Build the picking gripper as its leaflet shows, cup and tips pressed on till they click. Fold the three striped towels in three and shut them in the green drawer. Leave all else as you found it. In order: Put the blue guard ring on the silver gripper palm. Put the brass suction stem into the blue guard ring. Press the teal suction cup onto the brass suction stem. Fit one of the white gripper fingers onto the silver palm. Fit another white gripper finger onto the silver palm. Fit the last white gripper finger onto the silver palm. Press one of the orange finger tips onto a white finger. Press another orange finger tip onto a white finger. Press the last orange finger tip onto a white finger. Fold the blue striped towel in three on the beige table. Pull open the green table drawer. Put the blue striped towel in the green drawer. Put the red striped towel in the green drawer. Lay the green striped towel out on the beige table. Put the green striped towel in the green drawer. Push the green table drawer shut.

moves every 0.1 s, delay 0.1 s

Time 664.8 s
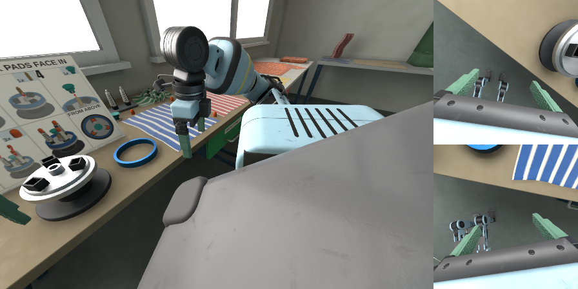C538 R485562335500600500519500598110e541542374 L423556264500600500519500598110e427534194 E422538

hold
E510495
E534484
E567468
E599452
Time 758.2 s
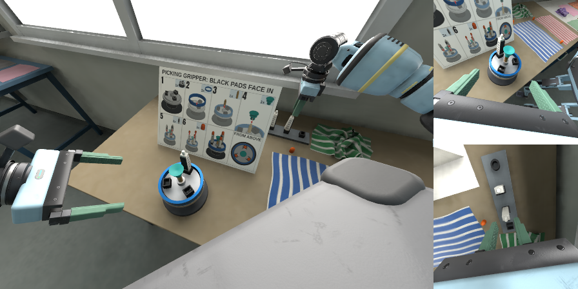C549 R576590371500600500536500593034e621543310 L447575290571562533542500409109e366542207 E475550

R499509501
R499513501501501500497
R500515501
R500515501
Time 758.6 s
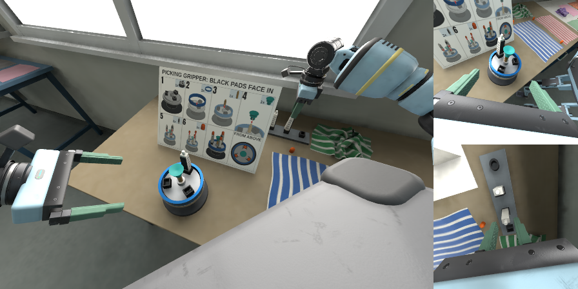C550 R576594372500600500537500593031e621544310 L447575290571562533542500409109e366542207 E475550

R500515501
R500514500
R500510500
R500506500
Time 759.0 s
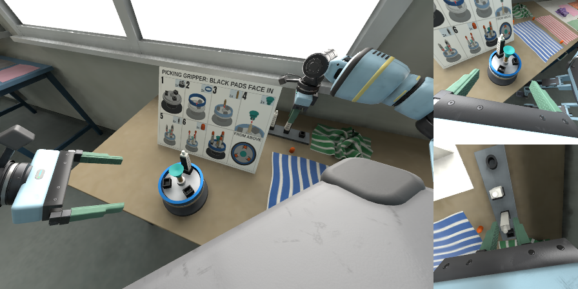C550 R576600372500600500537500593031e621546310 L447575290571562533542500409109e366542207 E475550

R500503500
hold
hold
R500500500500500500493
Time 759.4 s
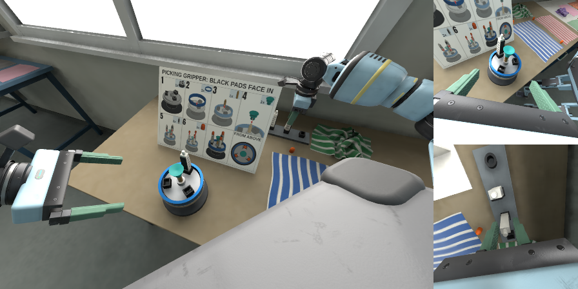C550 R576602372500600501537500593031e621546309 L447575290571562533542500409109e366542207 E475550

hold
R500500500500500500493
hold
R500500500500500500493
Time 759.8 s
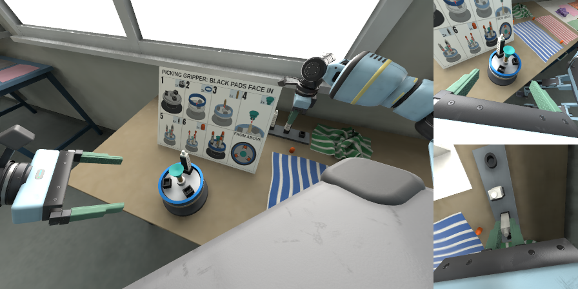C550 R576602372500600501537500593018e621546310 L447575290571562533542500409109e366542207 E475550

hold
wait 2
R500496500
R500491500
R500484500
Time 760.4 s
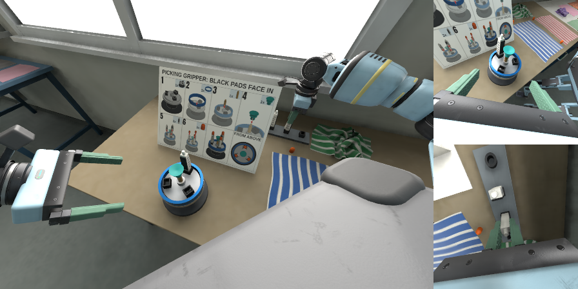C550 R576602372500600500537500593017e621546309 L447575290571562533542500409109e366542207 E475550

R500479499
R500475495500499500500
R500473489500497500500
R500475478500492500500
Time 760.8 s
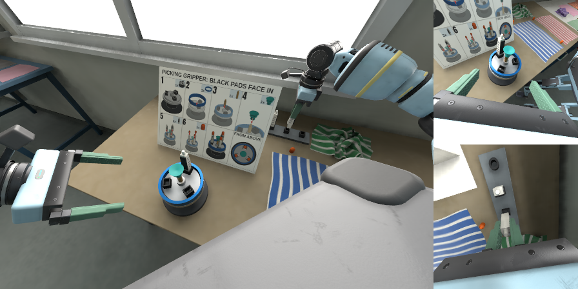C550 R576593371500600501537499593017e622545309 L447575290571562533542500409109e366542207 E475550

R501479467500487500500
R501481460500485500500
R499484459499485500500
R494487465499484500500
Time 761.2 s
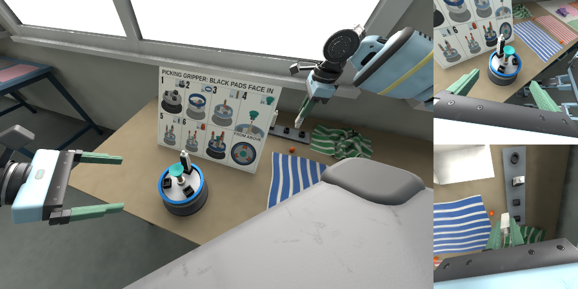C550 R576583358500600502520498598017e628542302 L447575290571562533542500409109e366542207 E475550

R489490471499483500500
R484492477499482500500
R481494482499482499500
R478495484500482500500
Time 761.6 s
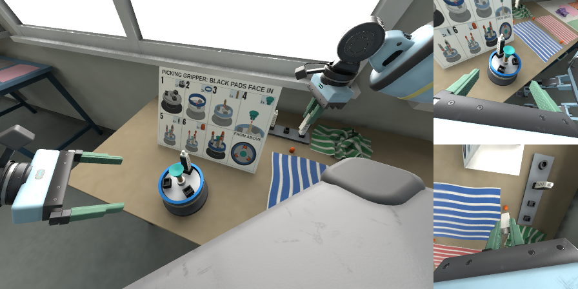C549 R572578345500600501495499600017e631541298 L447575290571562533542500409109e366542207 E475550

R478496485500483500500e495497508
R479496485500483500500e493497510
R479495485499482500500e493497511
R478495484499482500500
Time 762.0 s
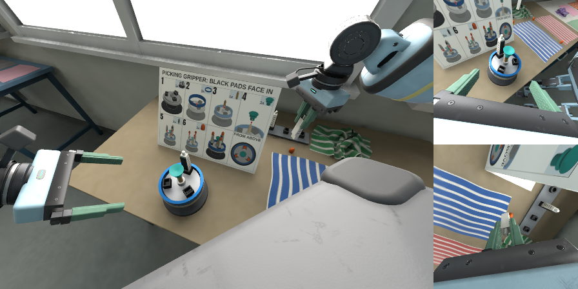C549 R563576338500600501468499595017e629541302 L447575290571562533542500409109e366542207 E475550

R479495485500482500500
R479496485500482500500
R478495484500482500500
R478495485500482500500
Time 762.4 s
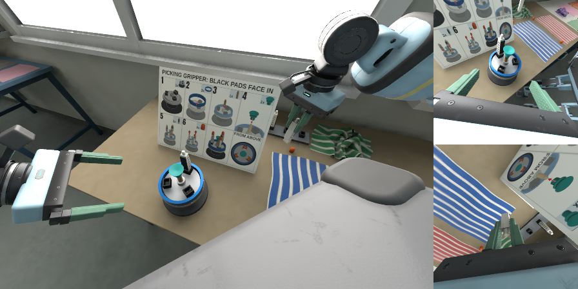C550 R554574331500600501443500582017e624539307 L447575290571562533542500409109e366542207 E475550

R478496485500482500500
R477497485499483500500
R476497485499483500500
R475498486499482500500e481495516
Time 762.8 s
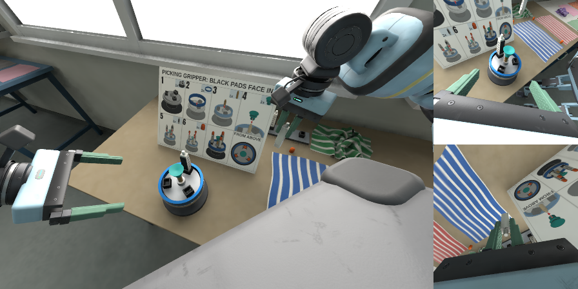C550 R544572324500600501423500564017e617539314 L447575290571562533542500409109e366542207 E475550

R474500486499482500500
R474501486499483501500
R474500486500483501500
R474500486500482500500
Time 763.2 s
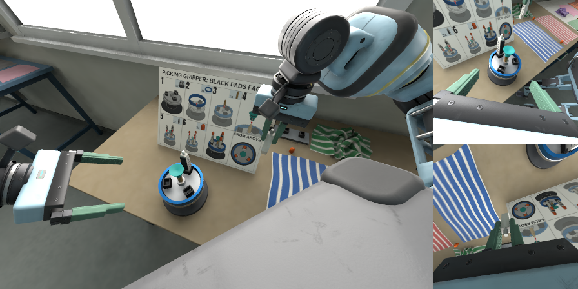C549 R532572317500600499409500540017e607538321 L447575290571562533542500409109e366542207 E475550

R474500485499482500500
R474500486499483500500
R474500486499482500500
R474500486499482500500e470497511
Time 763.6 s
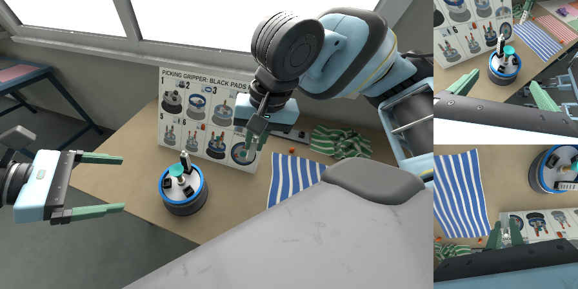C550 R521572311501600499401501514017e593538328 L447575290571562533542500409109e366542207 E475550

R474500486500483501500e473490508
R475500486500483501500e472485505
R474500485499482500500e470491506
R473501486499482500500e467496505
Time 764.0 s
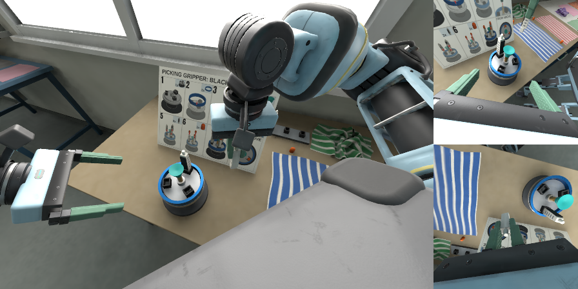C550 R510572304501600498401501487017e580533331 L447575290571562533542500409109e366542207 E475550

R472501487499482500500e465500504
R470502488500483500500e464501503
R468505488500483500500e461503501
R468505490500484500500e463502499
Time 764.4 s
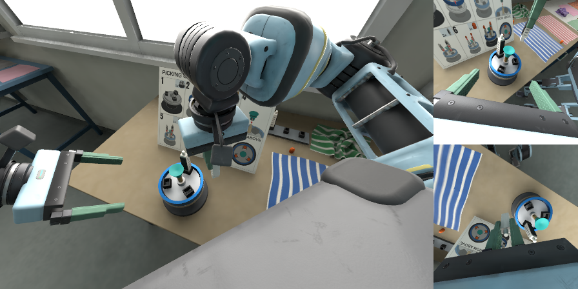C549 R497573298502600497408501460017e564533333 L447575290571562533542500409109e366542207 E475550

R471506492499486500500
R475506494499488500500
R480504496500491501500
R487502497500494501500
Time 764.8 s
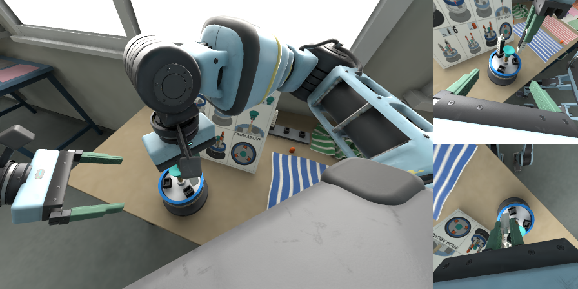C550 R484575294503600497419501441017e549534332 L447575290571562533542500409109e366542207 E475550

R492502497500496500500
R496501499
hold
R500500500
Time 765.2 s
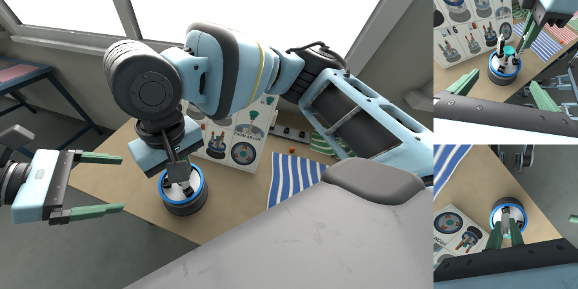C550 R480576293503600497424501436017e545535331 L447575290571562533542500409109e366542207 E475550

hold
hold
R500502500
R500504499
R501507499
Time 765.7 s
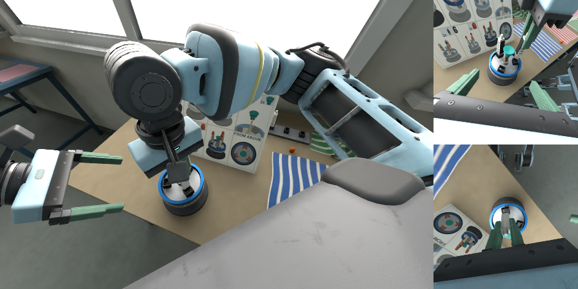C550 R480576293503600497423500436017e545535331 L447575290571562533542500409109e366542207 E475550

R502509499
R501508499
R500506500
R500503500
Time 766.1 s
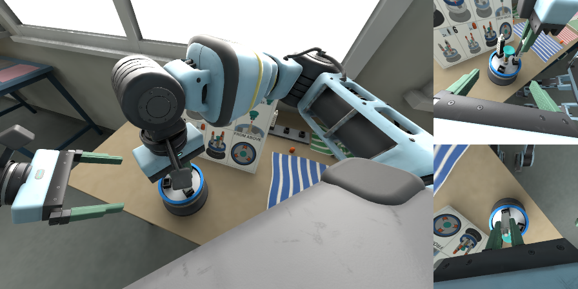C550 R481580293503600497423500436017e545537332 L447575290571562533542500409109e366542207 E475550

hold
hold
R501501500
R501502500
R500503499
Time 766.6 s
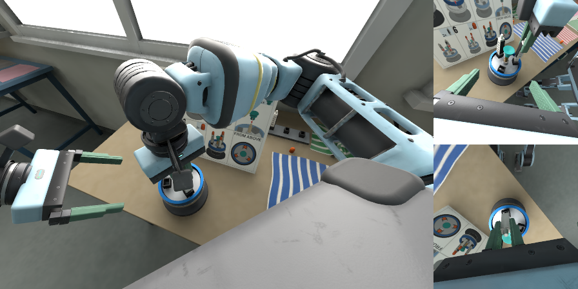C550 R481581293503600497423500436017e546538332 L447575290571562533542500409109e366542207 E475550

R500503499
hold
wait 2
R500501500
hold
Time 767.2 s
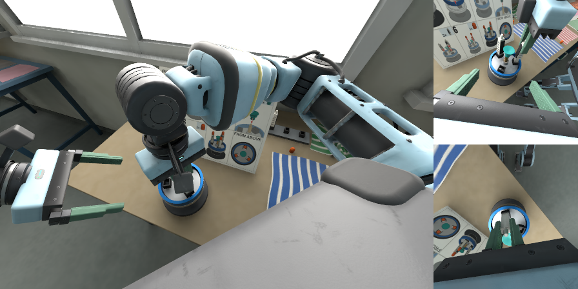C550 R481581292503600497423500436017e546538332 L447575290571562533542500409109e366542207 E475550

R500502500
R500503500
R500503501
hold
